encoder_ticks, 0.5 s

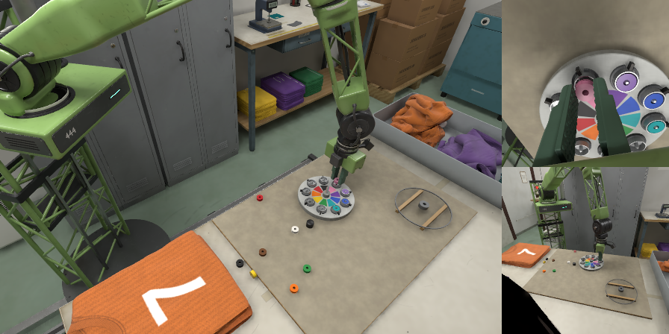R joints -11 63 96 0 21 -38, 885 166 43, 0 0 -100, 76 -65 0, 19. Torso joints 849. Base. Camera 779 -555 741, -18 71 -68, 97 24 -1
1919,2767,3143,2047,2284,1614,19,849,0,0,2048

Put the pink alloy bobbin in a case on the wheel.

1919,2773,3141,2047,2279,1614,15,849,0,0,2048
